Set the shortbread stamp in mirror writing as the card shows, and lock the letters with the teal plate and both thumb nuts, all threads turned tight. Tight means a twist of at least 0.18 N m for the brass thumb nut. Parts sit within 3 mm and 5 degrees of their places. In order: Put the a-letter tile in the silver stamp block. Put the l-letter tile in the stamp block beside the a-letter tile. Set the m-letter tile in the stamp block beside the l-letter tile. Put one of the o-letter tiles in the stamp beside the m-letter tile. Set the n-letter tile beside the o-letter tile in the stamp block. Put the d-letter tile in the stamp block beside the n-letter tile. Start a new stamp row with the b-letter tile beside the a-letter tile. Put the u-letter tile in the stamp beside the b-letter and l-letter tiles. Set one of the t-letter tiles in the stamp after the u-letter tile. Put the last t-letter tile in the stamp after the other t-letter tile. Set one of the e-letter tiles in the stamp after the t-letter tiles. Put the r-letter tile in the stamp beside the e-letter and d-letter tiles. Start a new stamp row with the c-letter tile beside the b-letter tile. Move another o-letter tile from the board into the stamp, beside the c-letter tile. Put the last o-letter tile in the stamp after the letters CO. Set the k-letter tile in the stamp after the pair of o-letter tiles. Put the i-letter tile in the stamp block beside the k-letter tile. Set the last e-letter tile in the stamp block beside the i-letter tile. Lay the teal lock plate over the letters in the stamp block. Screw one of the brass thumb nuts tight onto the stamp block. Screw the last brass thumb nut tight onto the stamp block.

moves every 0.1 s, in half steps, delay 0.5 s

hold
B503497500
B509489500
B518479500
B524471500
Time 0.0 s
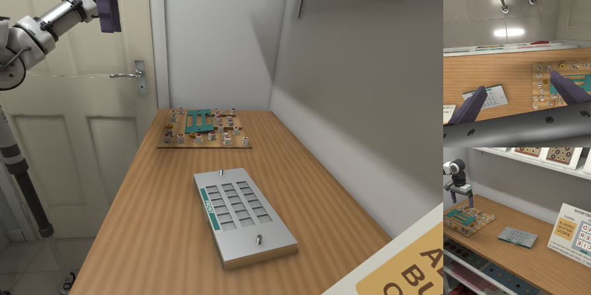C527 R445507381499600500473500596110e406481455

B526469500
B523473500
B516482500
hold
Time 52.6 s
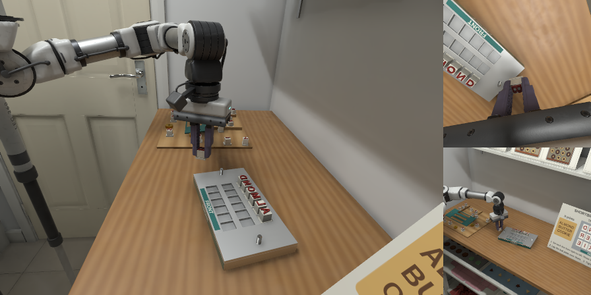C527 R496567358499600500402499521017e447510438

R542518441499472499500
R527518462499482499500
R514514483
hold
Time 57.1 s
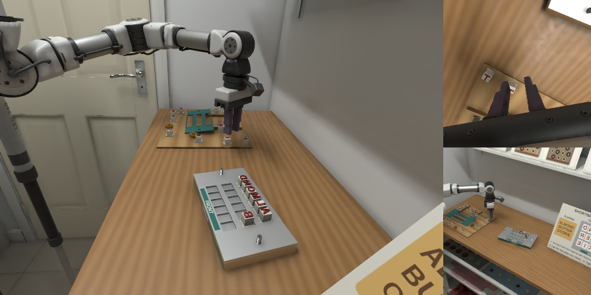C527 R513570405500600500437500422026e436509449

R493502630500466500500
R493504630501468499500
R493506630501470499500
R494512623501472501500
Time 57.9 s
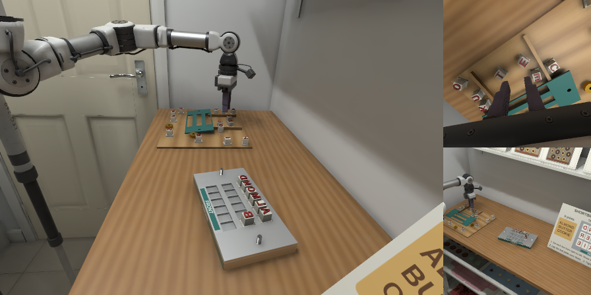C527 R509571459500600500479500402026e419511460

R500508514
hold
hold
hold
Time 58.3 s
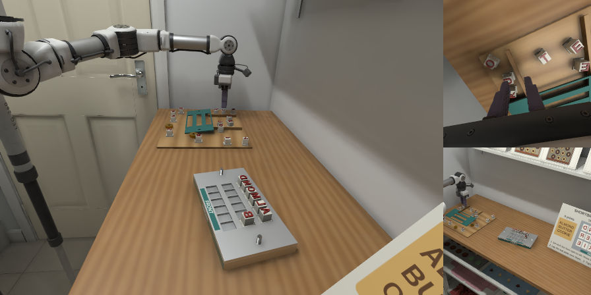C527 R508574479500600499494499400026e419514460

R499512501500496500500
R499522501500494500500
R499528501
R500524500
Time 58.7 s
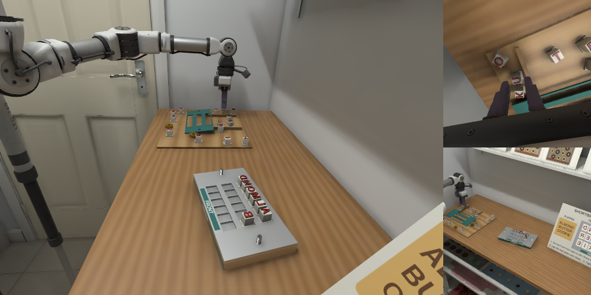C527 R508575482500600500495500400026e420516460

R500516500
R501510499500500500474
hold
R500502500
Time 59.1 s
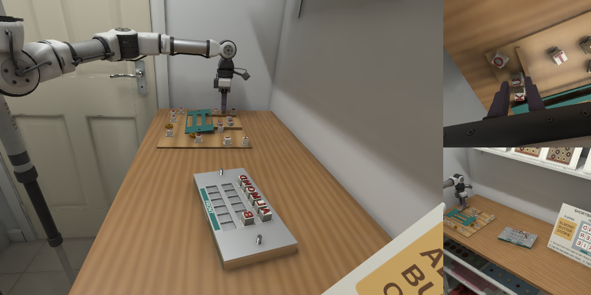C527 R507578482500600500497500400026e420517460

hold
R500496500
R500476500
R500452494
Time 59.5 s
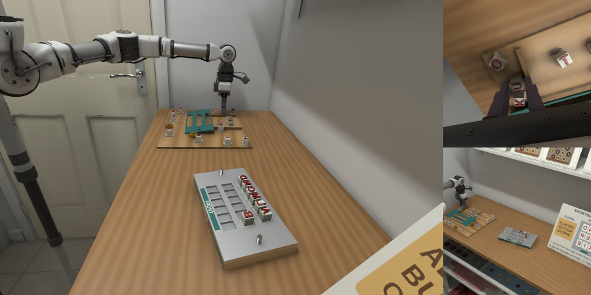C527 R508581482500600500497500400026e420518461

R502436469500502500500
R504434435500506500500
R505454401500512500500
R505474381499516501500
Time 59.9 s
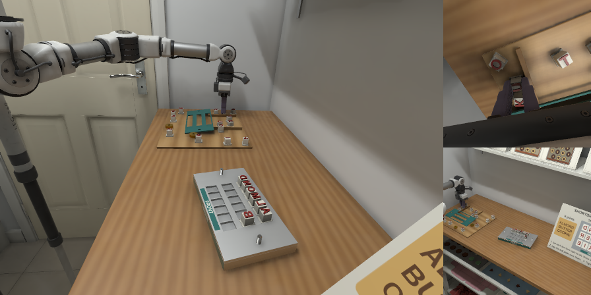C527 R508581482500600500497500400017e420518461

R506490371499524501500
R506496371499530501500
R507498370500532500500
R507498370500532500500
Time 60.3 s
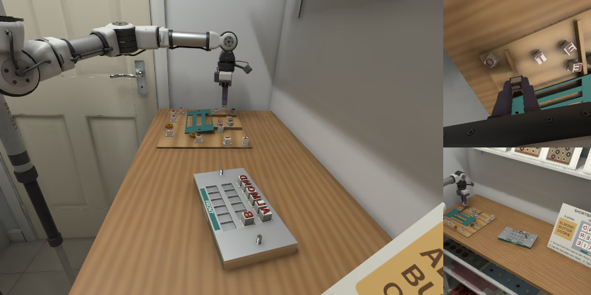C527 R508569474500600501495501400017e419512460

R507500370500534500500
R507500370499534501500
R506500371499534501500
R506500371500534500500
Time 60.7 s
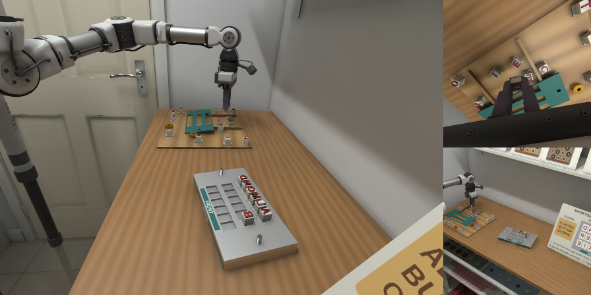C527 R509567448500600500477500403017e419508459

R506500371499534499500
R507500370499534499500
R507500370499534501500e559506451
R507502370500534500500e563510444
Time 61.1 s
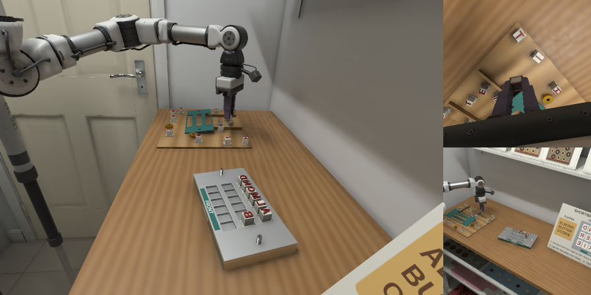C527 R511566422500600501455501411017e426507455

R506502371500534500500
R506500371500534500500
R507500372500532500500
R507502372500532500500
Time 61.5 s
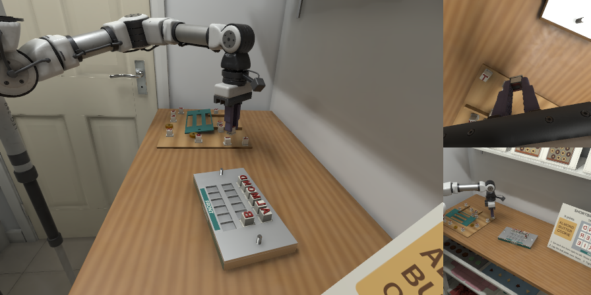C527 R513566395500600501435501424017e436506447

R506506371500532500500
R506508374500532500500
R506512385500526500500
R504514402499520499500
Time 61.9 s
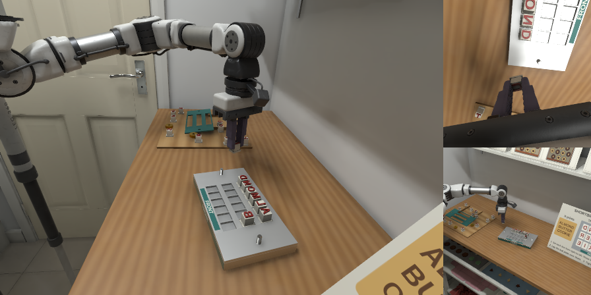C527 R514566369500600501419500441017e449508435

R503516429497514500500
R503514453497508500500
R502508477500504500500
hold
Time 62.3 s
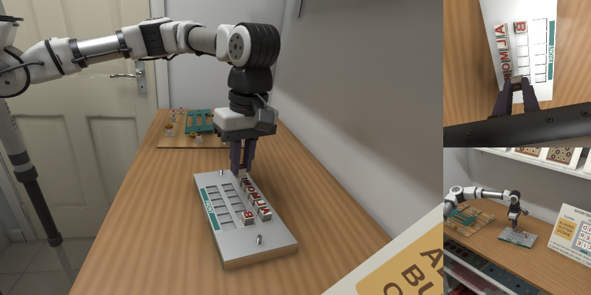C527 R516568344499600501408500461017e460509417

R500500500
hold
hold
R500516500
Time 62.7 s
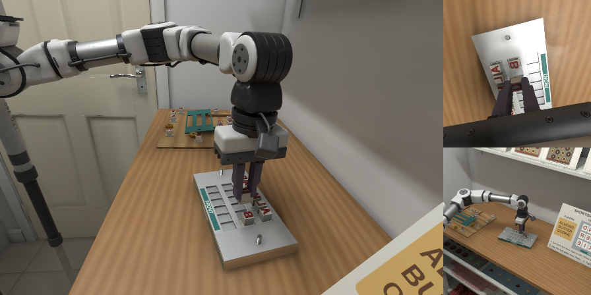C527 R516571330499600500405500469017e466511405

R500530500
R500534500
R500524500
R500516500
R500512500
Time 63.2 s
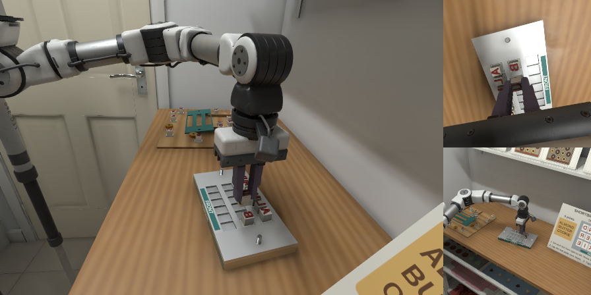C527 R516571330500600501405500469017e466511404

R500512500
R500510500
R500508500
hold
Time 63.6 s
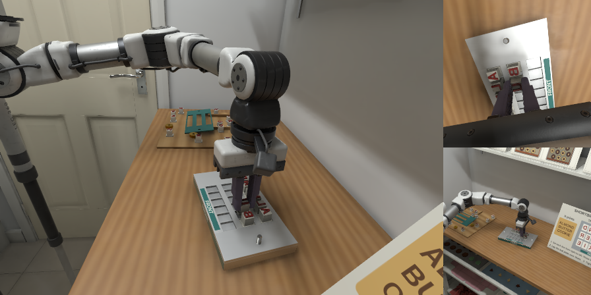C527 R516577330500600501405500469017e466514404

hold
R500504500500500500510
R500504500500500500509
hold
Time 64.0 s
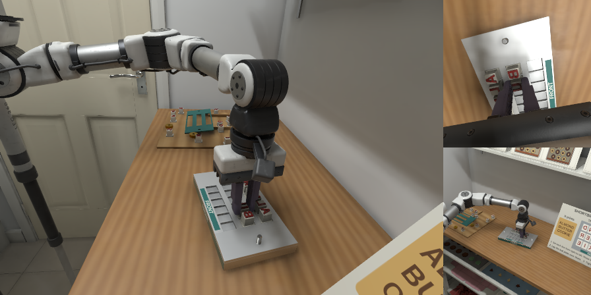C527 R516579330500600501405500469017e466515405

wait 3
R500486500
R500462500
R499450524
R498456569
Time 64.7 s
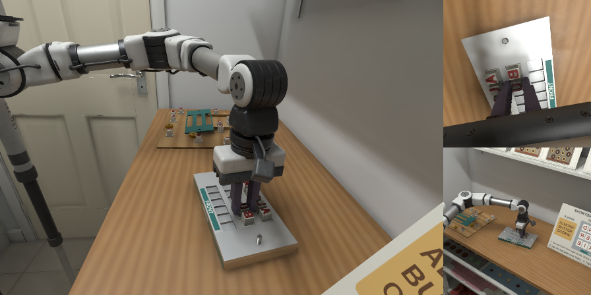C527 R516579330500600501405500469026e466515405

R499474609
R500488629500498500500
R500496632
R499498633500498500500
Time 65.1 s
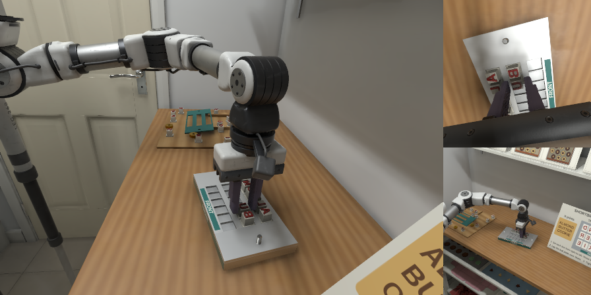C527 R516576330500600501405500469026e466514405

R499498633500496500500
R499500633
R499500633501496501500
R497502632
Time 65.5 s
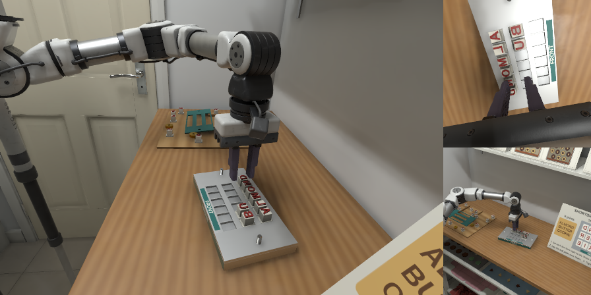C527 R516570348500600501405500469026e460510419

R497500632500498500500
R499500633500496500500
R499500633
R499502633501496501500
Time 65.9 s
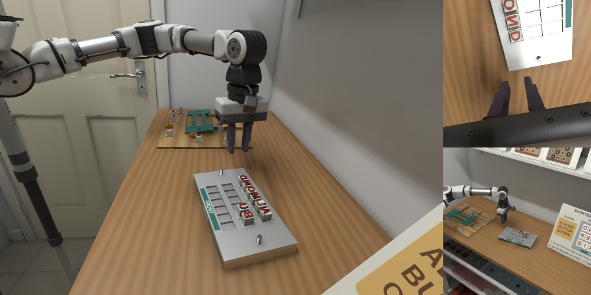C527 R516570375501600500406501467026e449510436

R499502633
R499502633500496500500
R497504632
R497508632
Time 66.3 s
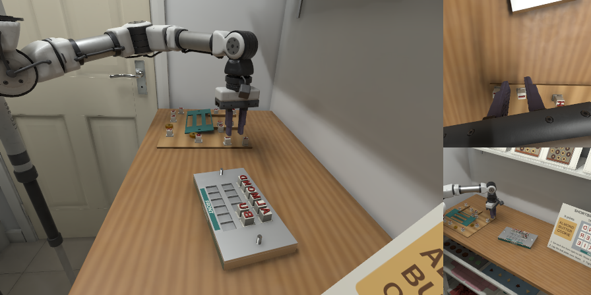C527 R515570402500600500406500465026e437511448

R498512625501498501500
R499516612501496501500
R500518588
R499520562
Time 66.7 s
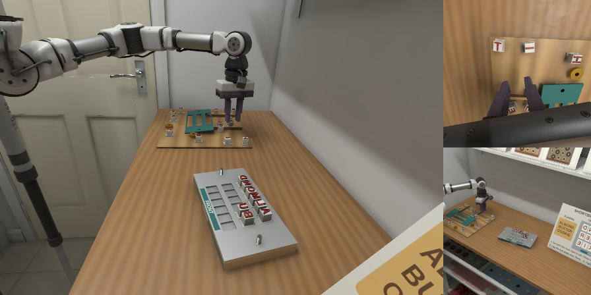C527 R514570429500600500407500463026e428512455

R500516535
hold
hold
hold
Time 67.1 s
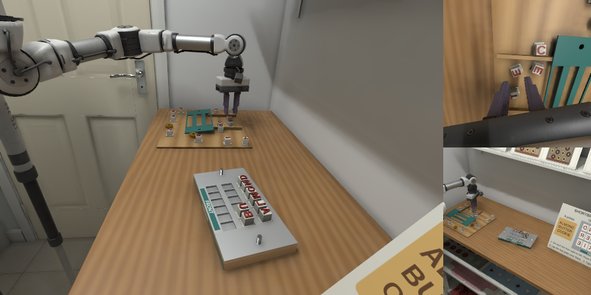C527 R514572454499600500408499461026e424515458

R500500500
R500502500
R500514500
R499526501
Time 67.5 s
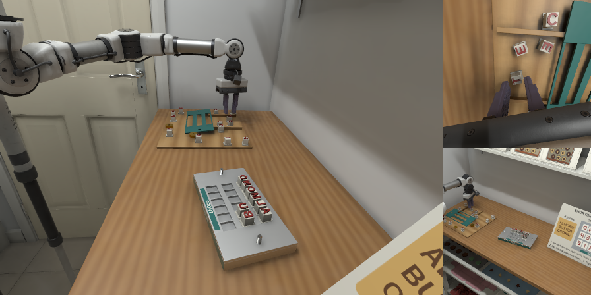C527 R513575463499600500408499461026e423517458

R499534501
R501530501
R501522501
R500512500500500500474
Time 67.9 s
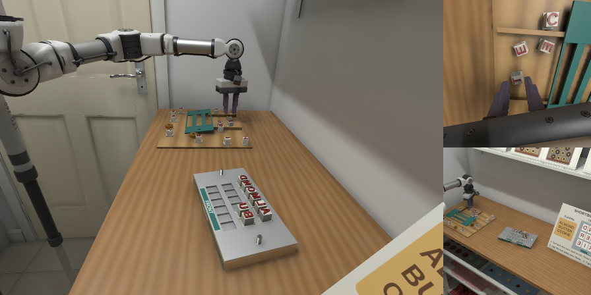C527 R513576463500600500408500461026e423517458

hold
hold
hold
hold
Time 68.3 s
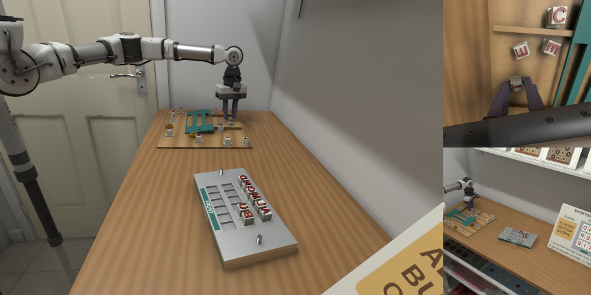C527 R513582463500600500408500461026e423520459

hold
R500496500
R500476500
R500452494
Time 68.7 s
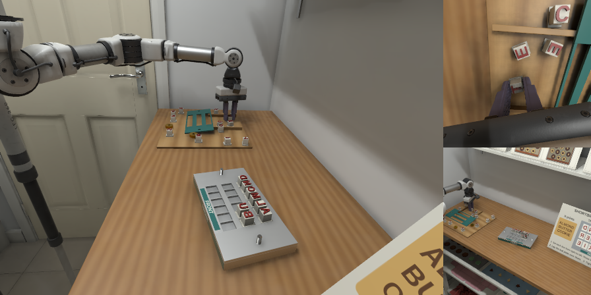C527 R513583463500600500408500461018e423520459

R500434467
R501434432
R501454400
R500476380500502500500
R500490371
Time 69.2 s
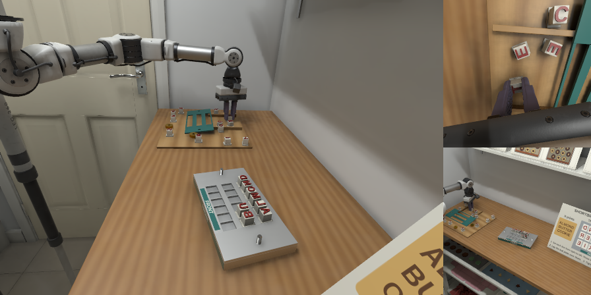C527 R513581463499600500408499461017e423520459

R500496368499504499500e525498485
R500498368
R500500368500504500500
R500500368
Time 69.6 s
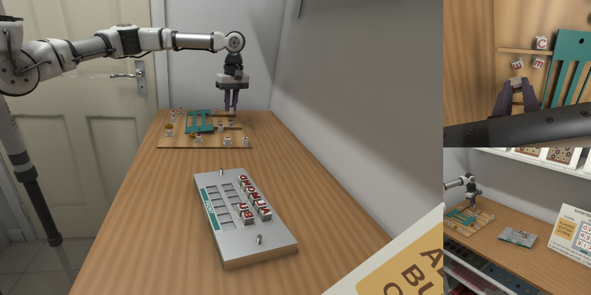C527 R514569451500600500408500461017e423513458

R500500368499504501500
R501500370
R501500370
R500500368500502500500
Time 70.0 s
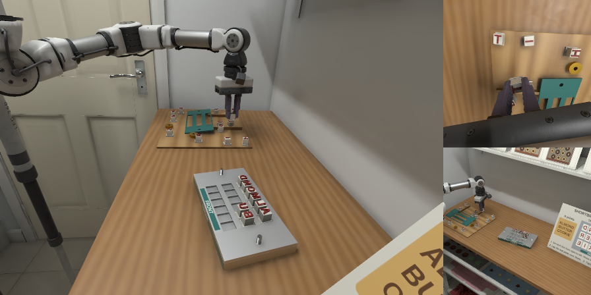C527 R514568425500600500407501463017e428511455

R500500368500504500500
R500502368499504499500
R500502371499504499500
R499504370
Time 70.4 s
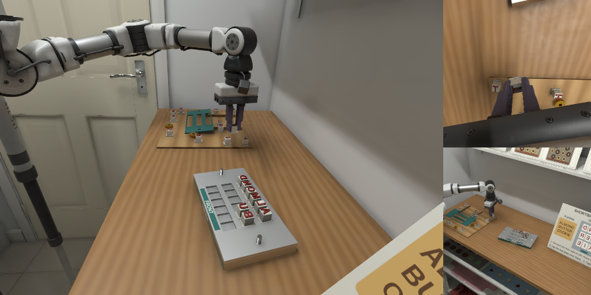C527 R514568398500600501406500465017e438510447

R500508371500504500500
R500512383
R501516400
R500516426
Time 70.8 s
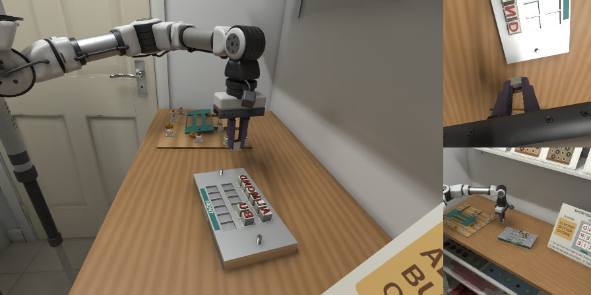C527 R514568372500600501406500467017e450509434

R500514453
R499508477
hold
R501500499500502500500
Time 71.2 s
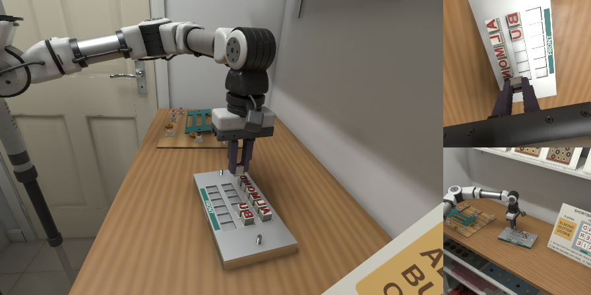C527 R515569346500600501405500469017e460509418

hold
R500500500
R499508501
R500522500
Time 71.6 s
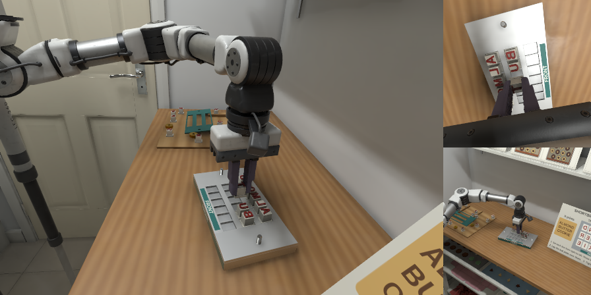C527 R515572335500600501405500469017e464511410

R501532501
R501530499500498500500
R500522500
R500514500500500500500
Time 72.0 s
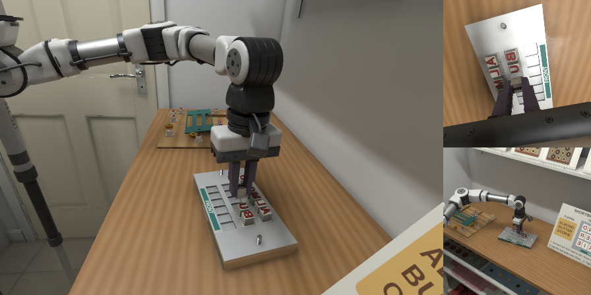C527 R515572335500600501405500470017e464511409

R500510500
R500510500
R500510500
hold
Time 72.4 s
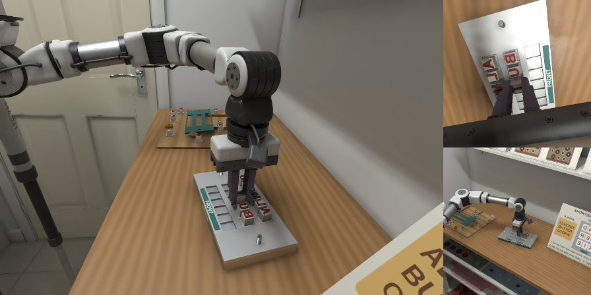C527 R515577335500600501405500469017e465513410

hold
R500504500500500500510
R500504500500500500509
hold
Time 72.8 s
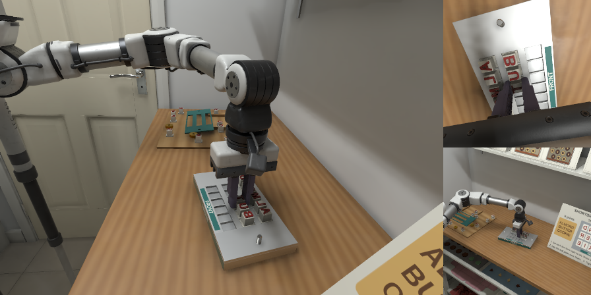C527 R515580335500600501405500469017e465515410

hold
R500486500
R500462500
R504448523500508500500
R509452563500520500500
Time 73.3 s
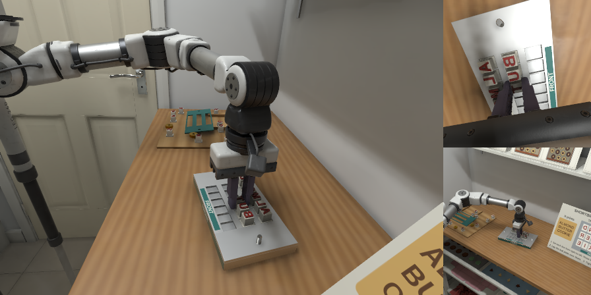C527 R515580335500600501405500469020e465515410

R515466604500542500500
R518482624501568501500
R518492630501586501500
R518498630501594501500
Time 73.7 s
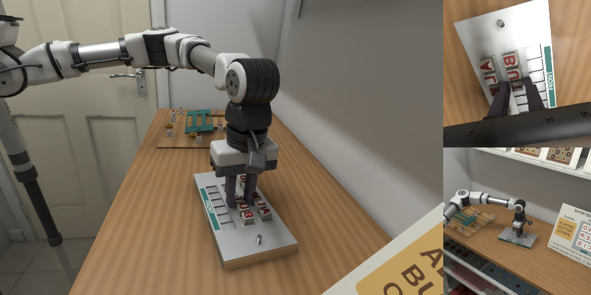C527 R515578335500600501405500469026e465513410

R518500632500596500500
R520502631500596500500
R520504631501596501500
R518508630501596501500
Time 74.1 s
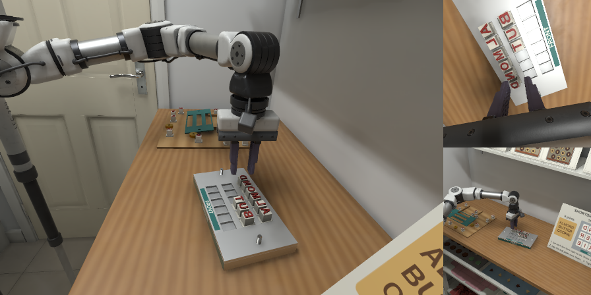C527 R517570353500600501400500497026e459511421

R517514623501594501500
R515518610500592500500
R513520586501578499500
R509520561501556499500
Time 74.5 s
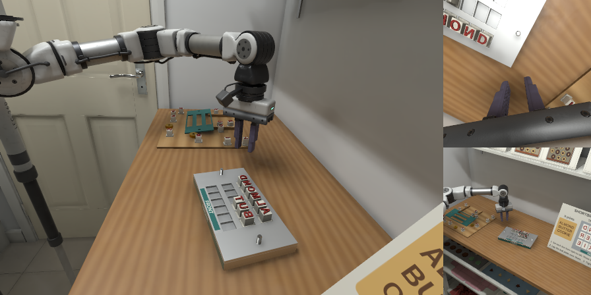C527 R521570379500600500419500559026e450514436

R505514535503534500500
R502508516
hold
hold
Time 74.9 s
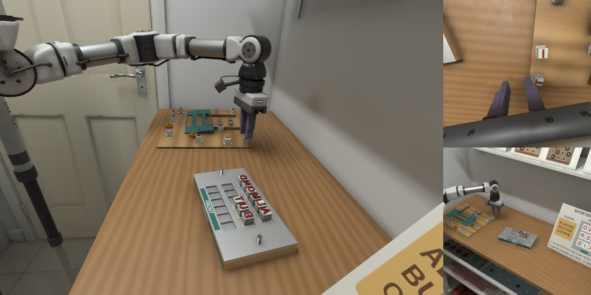C527 R524572404500600500472500596026e443518444

hold
R500514500
R501526501500502500500
R501534501
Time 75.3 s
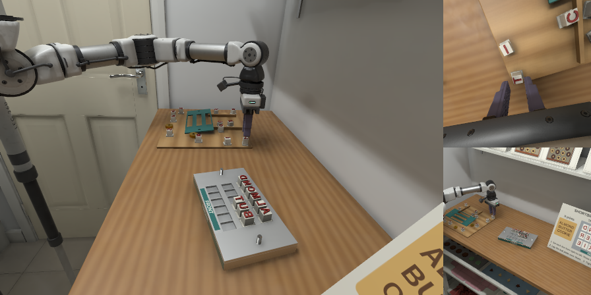C527 R525575413500600500500500600026e441520446

R500528500
R500520500
R500512500500500500474
hold
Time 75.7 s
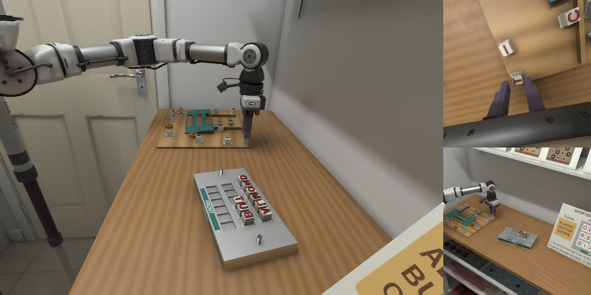C527 R525577413500600501499499600026e441520446

hold
hold
R500496500
R500476500
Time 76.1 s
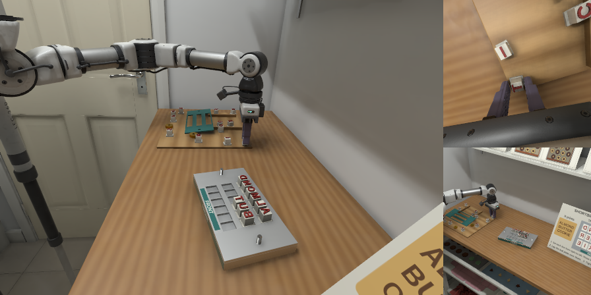C527 R525582413500600500500500600026e441523446

R498452496500498500500
R493436469500488500500
R488434437500472500500
R484452403500446500500
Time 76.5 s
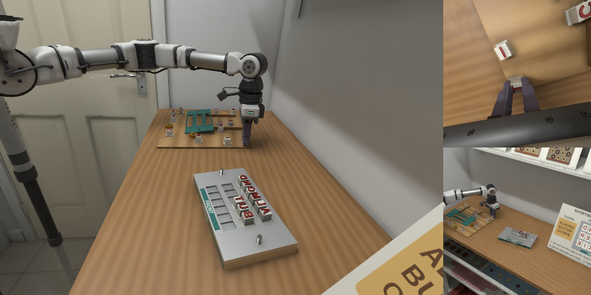C527 R525583413500600500500500600017e441523446

R481474383499424499500
R478490375497410500500e533488462
R477496372497406500500e535490456
R477500372499404501500e539492449
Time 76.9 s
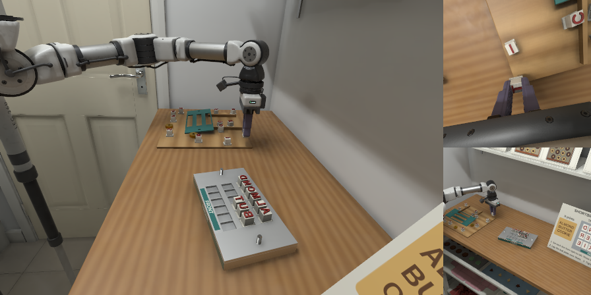C527 R524573409500600500495500600017e441519446

R477502372500402500500
R479504373499402499500
R478508375499404499500
R479514387499406499500
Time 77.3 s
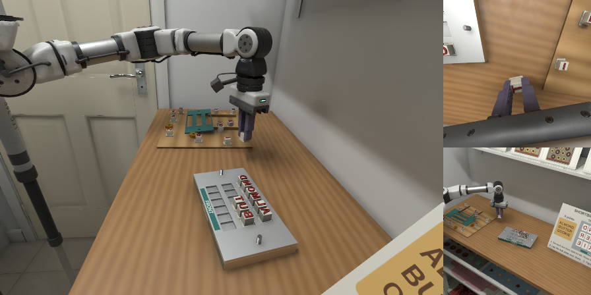C527 R521568386500600500445500583017e446514440

R484516403499410499500
R488516431499430499500
R491514454497454500500
R496510477499478501500
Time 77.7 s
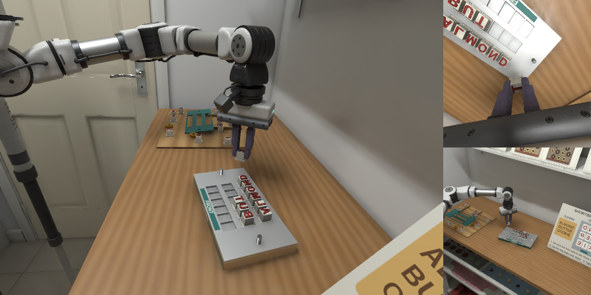C527 R516568360500600501405500530017e455511428

R498504493500492500500
hold
hold
hold
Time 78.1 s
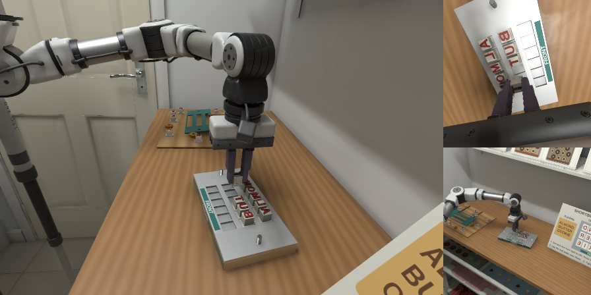C527 R513571342500600501403500476017e461510416

R500516500
R500530500
R500532500
R500524500500498500500
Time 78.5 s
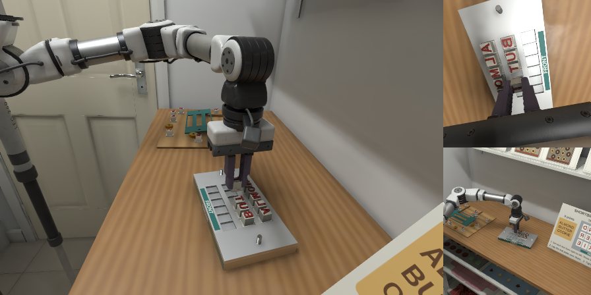C527 R513572340500600501405500470017e462510415

R500518500
R500512500
R500510500
R500510500
R500508500
